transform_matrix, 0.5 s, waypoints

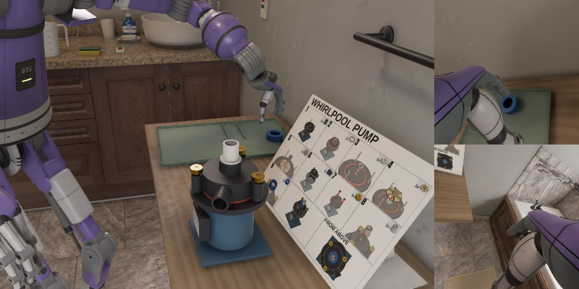R 391 -344 221, 0 0 -100, 100 0 0, 96, tips 15 -12 123, 21 106 124, 4 106 125, -13 107 122. L 471 506 131, 0 0 -100, -25 -97 1, 70, tips 15 -5 124, 24 -89 125, 7 -90 125, -10 -40 66. Base. Camera 828 -571 596, -40 80 -45, 89 45 1
right matrix: 0.000 1.000 -0.001 0.391 1.000 0.000 0.000 -0.344 0.000 -0.001 -1.000 0.221; gripper: 0.096; thumb: 0.015 -0.012 0.123; index: 0.021 0.106 0.124; middle: 0.004 0.106 0.125; ring: -0.013 0.107 0.122
left matrix: 0.968 -0.249 -0.004 0.471 -0.249 -0.968 -0.005 0.506 -0.002 0.006 -1.000 0.131; gripper: 0.070; thumb: 0.015 -0.005 0.124; index: 0.024 -0.089 0.125; middle: 0.007 -0.090 0.125; ring: -0.010 -0.040 0.066
base: 0.000 0.000 0.000

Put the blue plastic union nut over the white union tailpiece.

right matrix: 0.000 1.000 0.000 0.391 1.000 0.000 0.000 -0.344 0.000 0.000 -1.000 0.222
left matrix: 0.996 -0.087 -0.003 0.455 -0.087 -0.996 0.001 0.605 -0.003 0.000 -1.000 0.057; thumb: 0.015 -0.004 0.124
